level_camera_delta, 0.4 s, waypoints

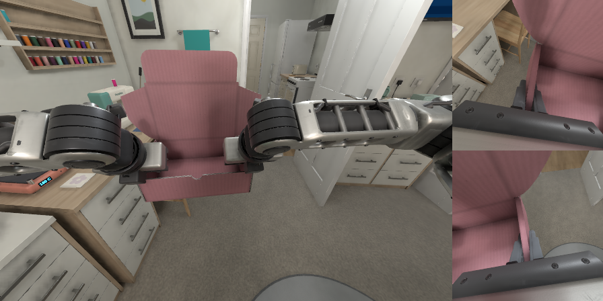R 42 237 327, -9 74 66, 99 0 14, 9. L -180 237 294, -9 75 66, 99 0 14, 9. Base. Head -8 32. Camera 459, 0 53 85, 100 0 0

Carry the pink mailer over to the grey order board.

R500499498499500499491 L500498499501499499491 B511500493
